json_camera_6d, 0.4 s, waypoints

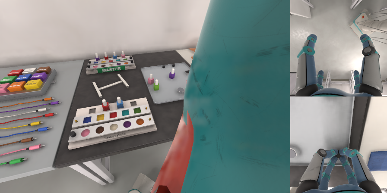R 294 -60 555, -1 71 71, 85 37 -36, 9, tips 0 -12 122, 11 0 123, 0 11 123, -11 0 123. L -458 124 -338, 0 71 71, 50 -61 61, 126, tips 0 73 123, 73 0 123, 0 -73 123, -73 0 123. Base. Head -60 45. Camera 376, 0 -71 -71
{"right": {"position": [0.294, -0.060, 0.555], "rotation": [0.520, -0.599, 0.609, 0.854, 0.374, -0.362], "gripper": 0.009, "thumb": [0.000, -0.012, 0.122], "index": [0.011, 0.000, 0.123], "middle": [0.000, 0.011, 0.123], "ring": [-0.011, 0.000, 0.123]}, "left": {"position": [-0.458, 0.124, -0.338], "rotation": [-0.866, -0.353, 0.354, 0.500, -0.612, 0.613], "gripper": 0.126, "thumb": [0.000, 0.073, 0.123], "index": [0.073, 0.000, 0.123], "middle": [0.000, -0.073, 0.123], "ring": [-0.073, 0.000, 0.123]}, "base": [0.000, 0.000, 0.000], "head": [-1.047, 0.784]}

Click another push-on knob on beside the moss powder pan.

{"right": {"position": [0.161, -0.028, 0.484], "rotation": [0.520, -0.599, 0.609, 0.854, 0.374, -0.362], "gripper": 0.000, "thumb": [0.000, 0.000, 0.116], "index": [-0.008, 0.000, 0.111], "middle": [0.000, -0.006, 0.112], "ring": [0.007, 0.000, 0.111]}, "left": {"position": [-0.458, 0.125, -0.338], "rotation": [-0.866, -0.352, 0.355, 0.500, -0.612, 0.613], "gripper": 0.126, "thumb": [0.000, 0.073, 0.123], "index": [0.073, 0.000, 0.123], "middle": [0.000, -0.073, 0.123], "ring": [-0.073, 0.000, 0.123]}, "base": [0.000, 0.000, 0.000], "head": [-1.047, 0.784]}
